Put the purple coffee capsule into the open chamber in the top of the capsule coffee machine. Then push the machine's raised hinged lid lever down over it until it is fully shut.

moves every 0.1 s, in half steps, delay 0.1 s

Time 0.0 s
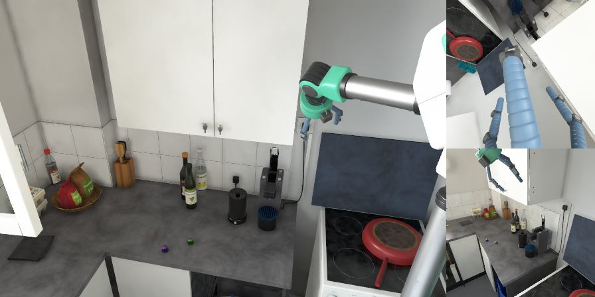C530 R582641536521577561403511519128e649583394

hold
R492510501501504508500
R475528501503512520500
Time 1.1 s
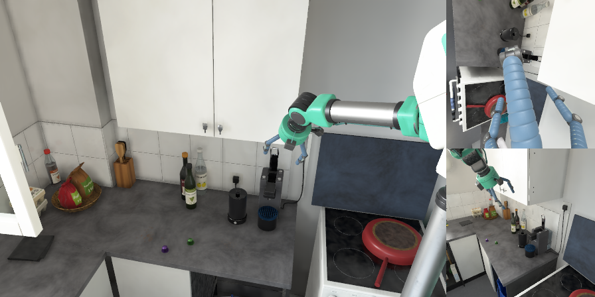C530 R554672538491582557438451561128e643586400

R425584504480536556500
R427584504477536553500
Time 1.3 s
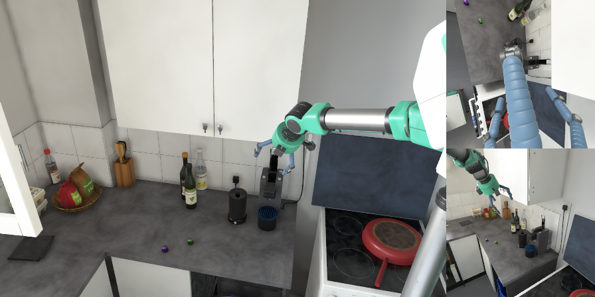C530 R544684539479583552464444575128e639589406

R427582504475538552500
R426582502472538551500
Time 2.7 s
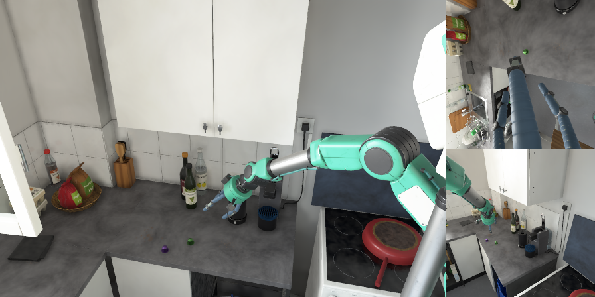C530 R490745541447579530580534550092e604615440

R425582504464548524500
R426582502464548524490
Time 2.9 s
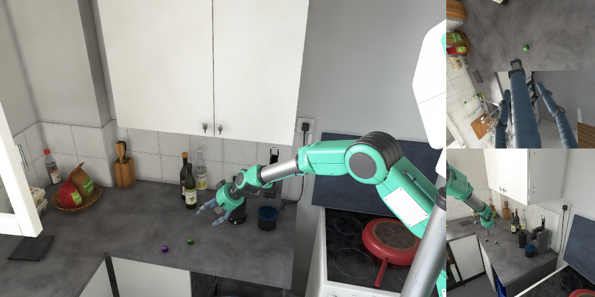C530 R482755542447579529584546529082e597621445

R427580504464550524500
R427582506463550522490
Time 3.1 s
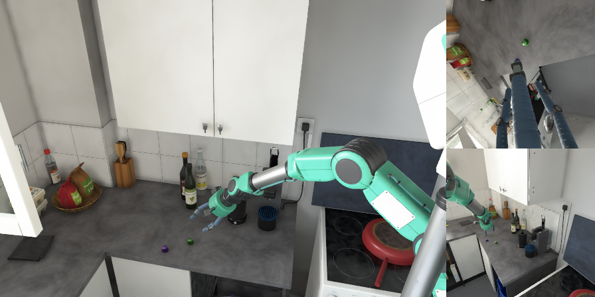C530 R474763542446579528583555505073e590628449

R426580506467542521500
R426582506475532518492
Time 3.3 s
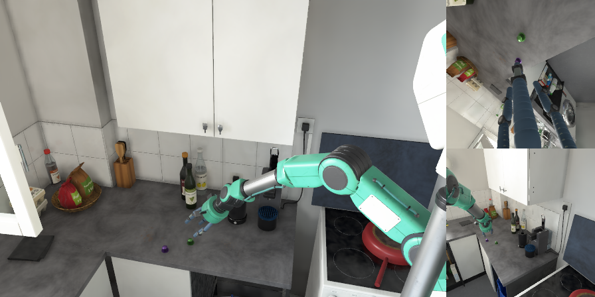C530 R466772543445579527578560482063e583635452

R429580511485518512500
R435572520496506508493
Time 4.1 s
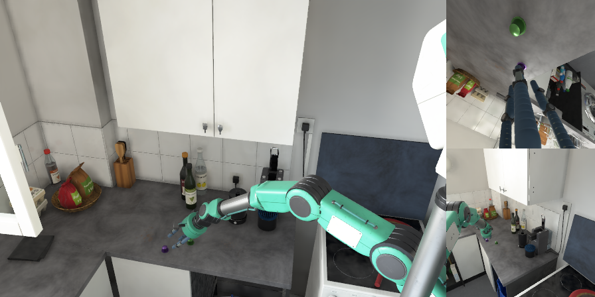C530 R443800551442577526570564469048e565668463

R500500500
R500500500500500500500
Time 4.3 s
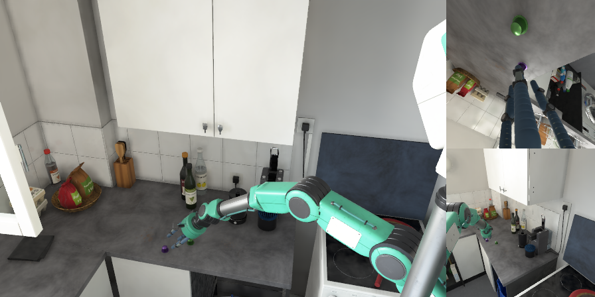C530 R443800551441577526570564469048e565670463

R500498500
hold
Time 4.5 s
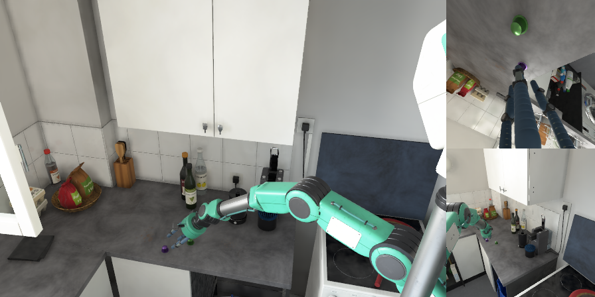C530 R443800551441577526570564469047e565670463

hold
hold
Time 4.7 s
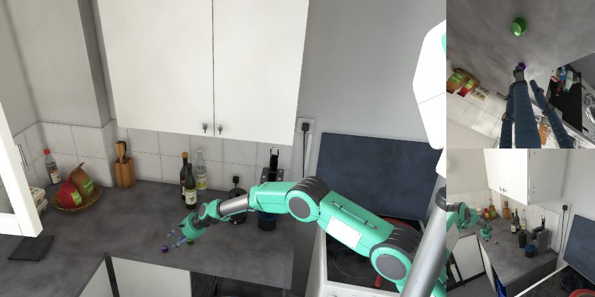C530 R443800551441577526570564469045e565670463

R498502501
R487512505
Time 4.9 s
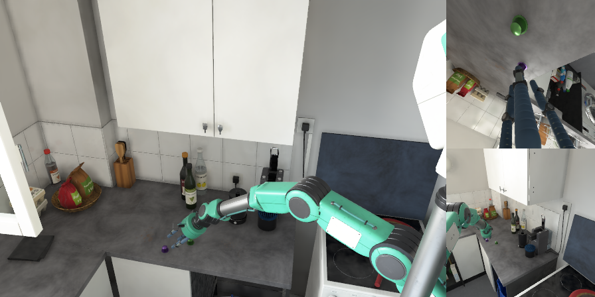C530 R442800551441577526570564469045e565670463

R476524509
R466534513501498502500
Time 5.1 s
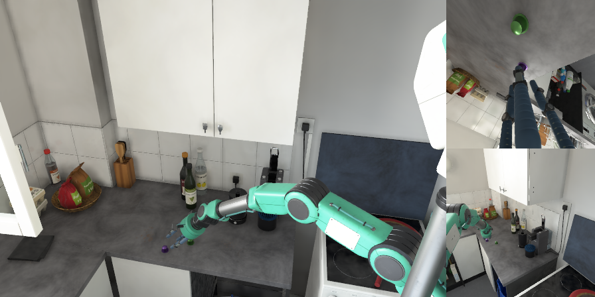C530 R441802552441577526570564469045e564671464

R462536514
R466534513501498502500
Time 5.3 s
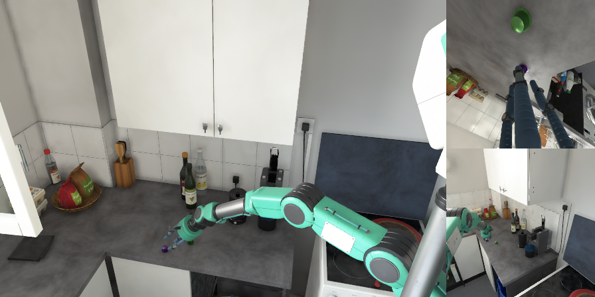C530 R437806553441577525570564470045e562677465

R472530510
R478522510
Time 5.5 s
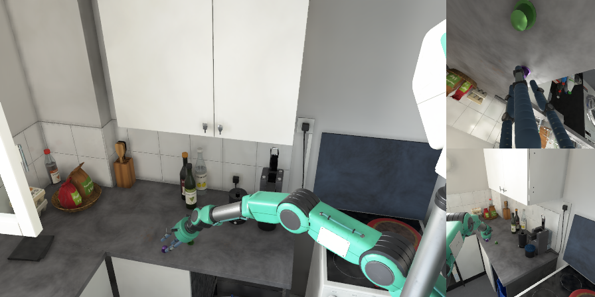C530 R433810555441577525571564470045e560684466

R482518509
R487514505
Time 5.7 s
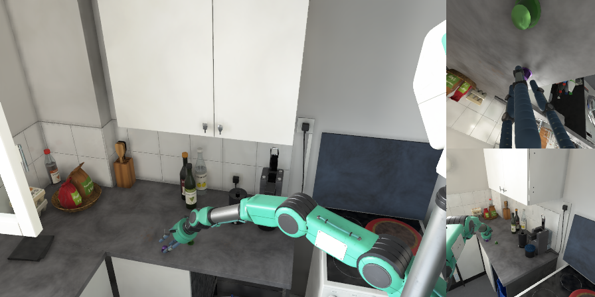C530 R431813556441577525571564470045e558690467

R492508503
R496502501
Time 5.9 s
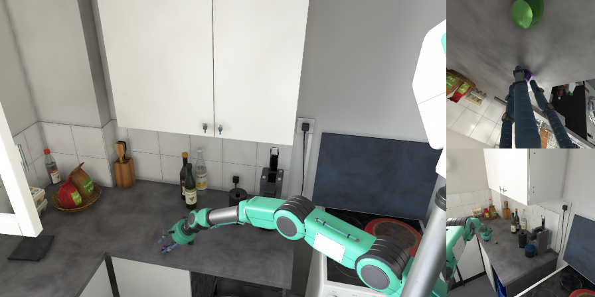C530 R430814556440576525570565470045e558692467

hold
R500498500
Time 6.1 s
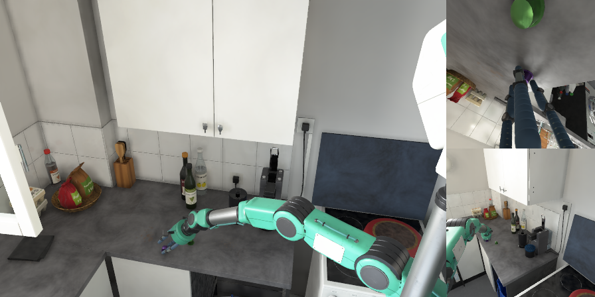C530 R429814556440576525570565470045e558692467

hold
R500500500500500500467
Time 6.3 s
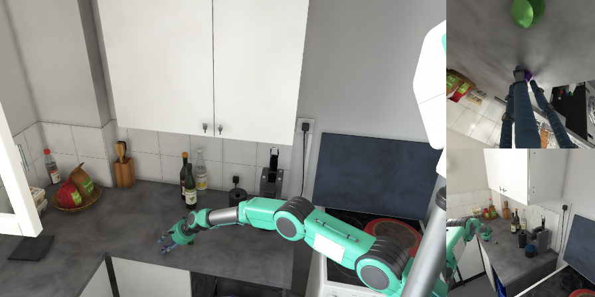C530 R429814556440576525570565471045e558692467

hold
hold
R500498500500502500500
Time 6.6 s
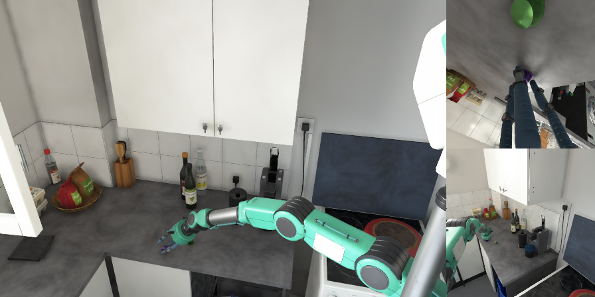C530 R429814556440576525570565471045e558692467

hold
hold
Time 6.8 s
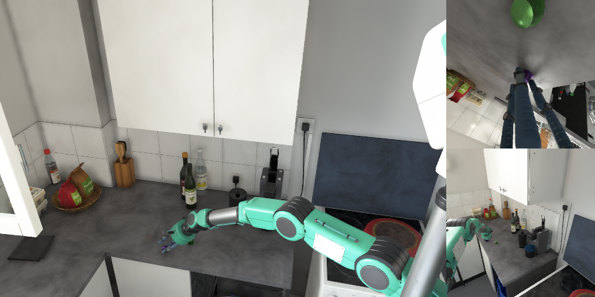C530 R429814556440576525570565470033e558692467

R500500500500502500500
hold
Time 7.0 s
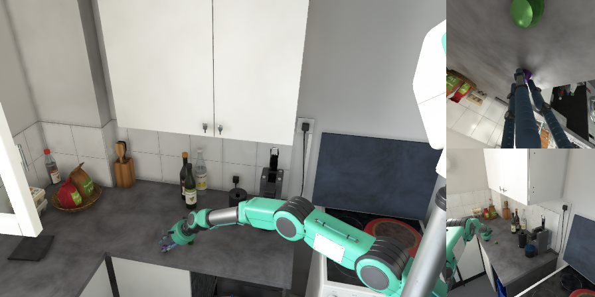C530 R429814556441576526570565470032e557692467

R501496497
R502482499
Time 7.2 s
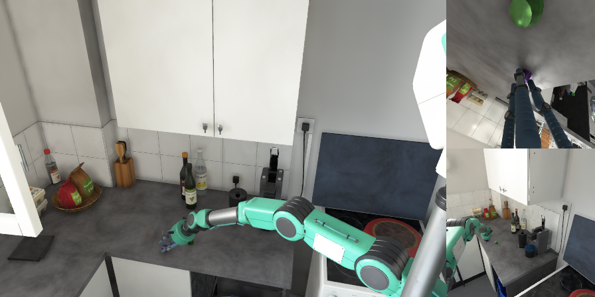C530 R429814556441576526570565469032e557692467

R504466499
R516448503
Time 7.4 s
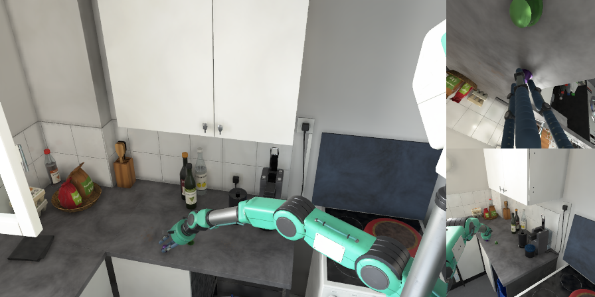C530 R430813556441576526570565469032e558691466

R536440506
R566442510499498498500
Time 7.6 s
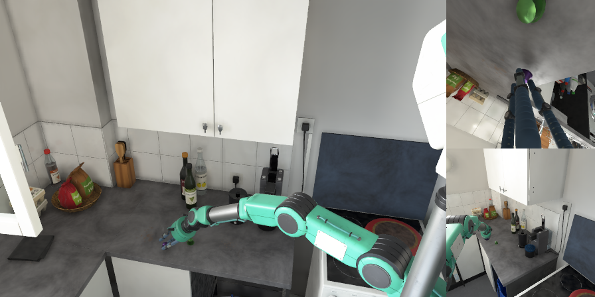C530 R432806557440576527569565470032e560682466

R590456512500498496500
R597462515500498496500
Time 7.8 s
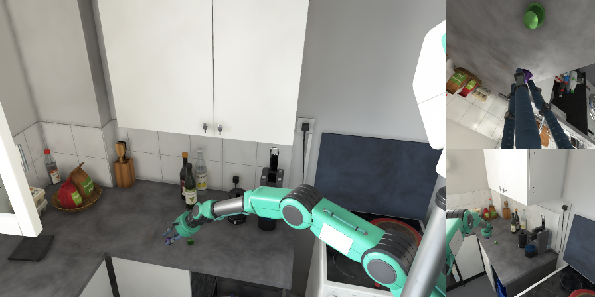C530 R437801557441576527570565470032e563677466

R599464514500498496500
R599464514500496496500
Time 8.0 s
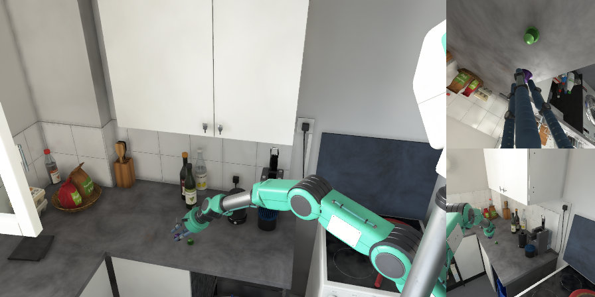C530 R448796559441576527570565471032e569669467

R602464516
R599462514501498497500
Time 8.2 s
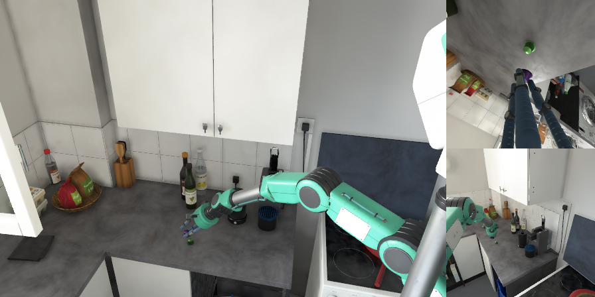C530 R459792561441576527571564472032e575662467

R599462514501498497500
R599464514500498496500
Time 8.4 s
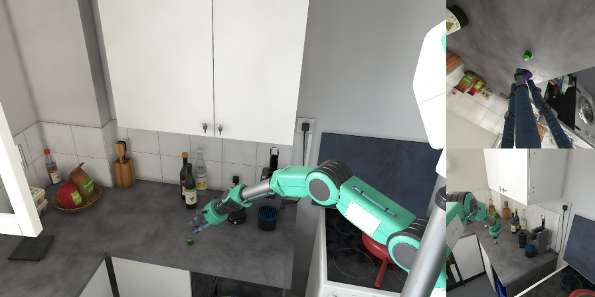C530 R469788563441576527572564473032e582655467

R600464516500496496500
R600464516
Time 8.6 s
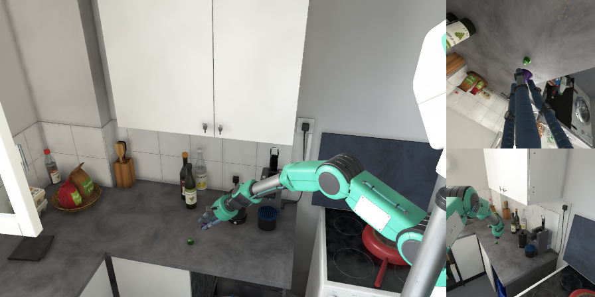C530 R480784564442577527572564474032e588650466

R599462514500498496500
R597462515500498496500
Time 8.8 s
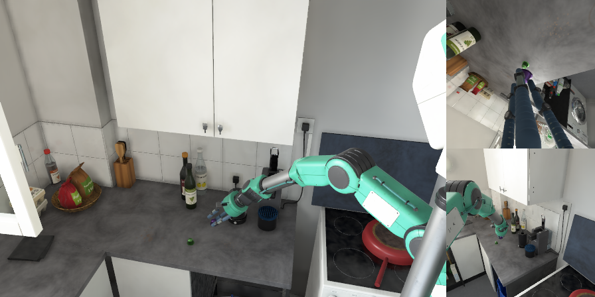C530 R491780566442577527573564475032e595644466

R597464515500498496500
R602466516500498496500
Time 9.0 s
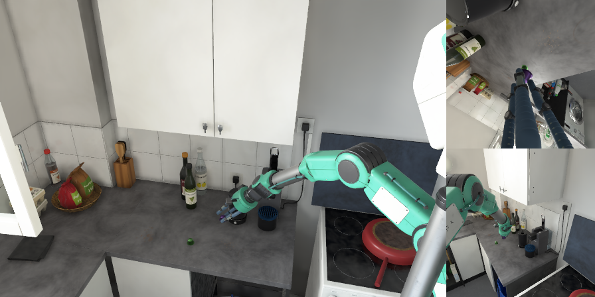C530 R504775568443578527574563476032e604637465

R600462516501498497500
R597464515501496497500
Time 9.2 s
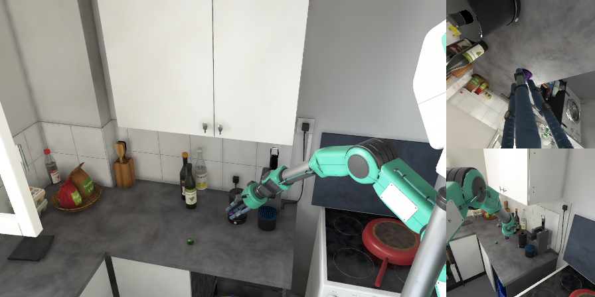C530 R512772570443578527575562477032e608635464

R597464515500496496500
R598462517500498496500
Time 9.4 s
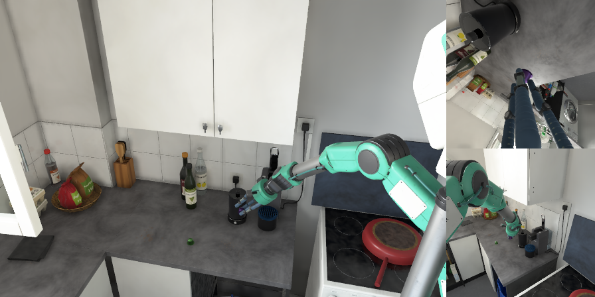C530 R526766572443578527575562479032e617629463

R601462518500498496500
R598462521501498497500
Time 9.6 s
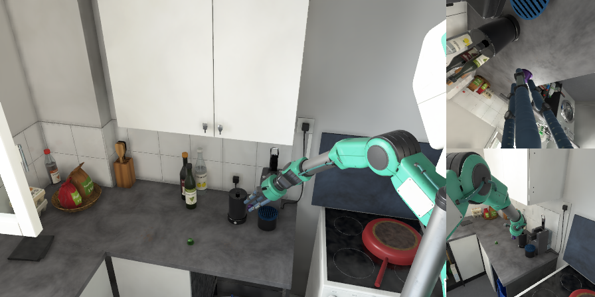C530 R534763573444578527576562480032e620627462

R591462532501498497500
R578462550500496496500
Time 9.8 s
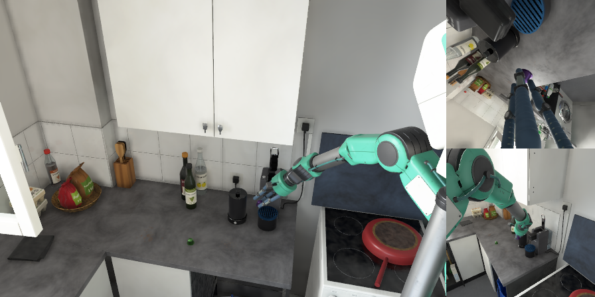C530 R547758576444578527577561481032e628623462

R566460569502496495500
R550462584
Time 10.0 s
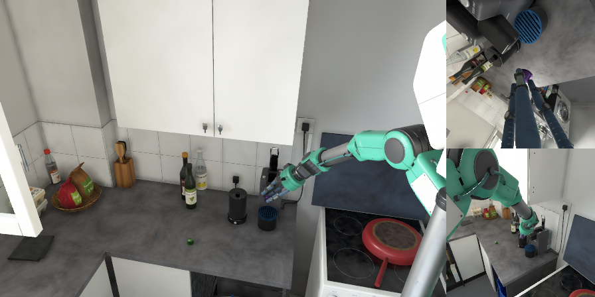C530 R555753583445579527578560483032e632623464

R538464591503498497500
R530472593503498497500
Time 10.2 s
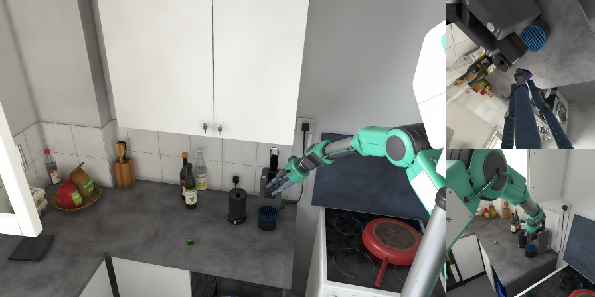C530 R559750589445579527578560483032e633624467

R525480591
R521488584504500499500
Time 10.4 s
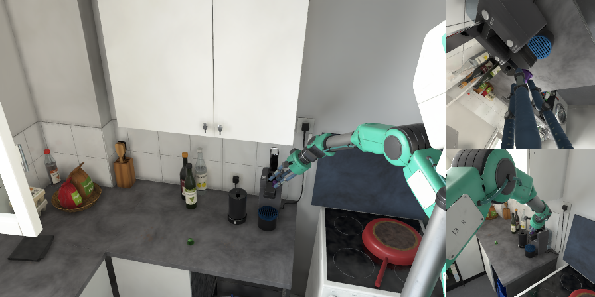C530 R563747602446580526580558485032e634630475

R514496574
R508500555
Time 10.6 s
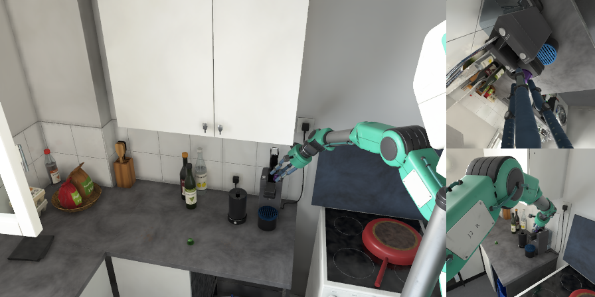C530 R565746611447580527580558486032e634634480

R504498535
R503498514
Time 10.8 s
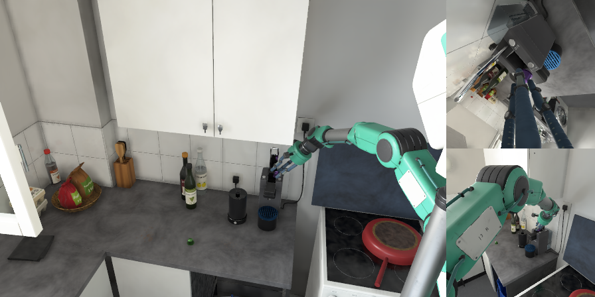C530 R565746616447580527580558485032e634636482

R501500502
R500500500
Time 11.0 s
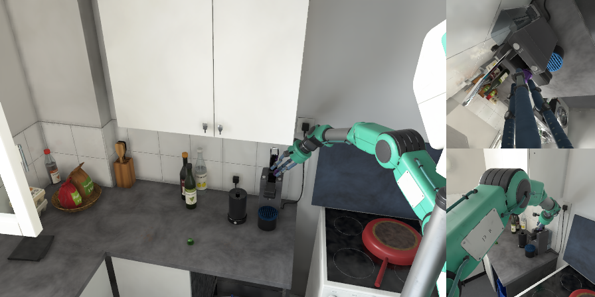C530 R566746618447580527580558486032e634637483

hold
hold
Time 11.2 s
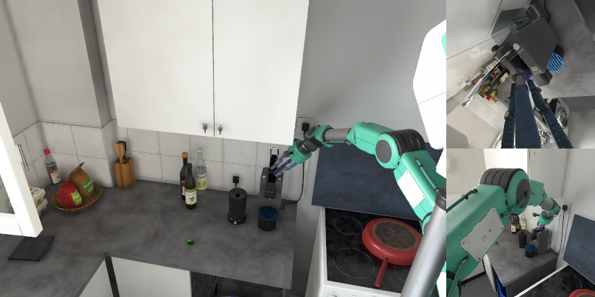C530 R566746618447580528580558486032e634637483

hold
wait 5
R492502507
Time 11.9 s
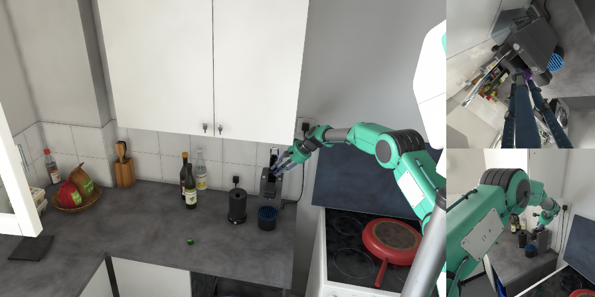C530 R566746618447580528580558486032e634637483

R483506517500498500500
R476514522
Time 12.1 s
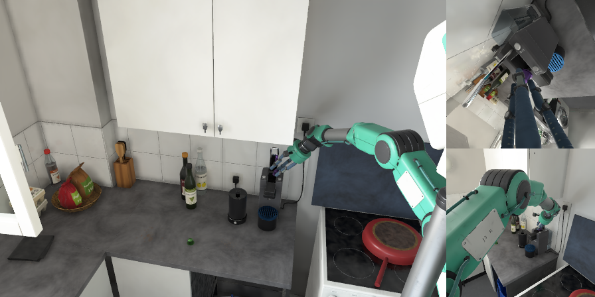C530 R565746619447580527580558486032e634638484

R478518521
R486518514
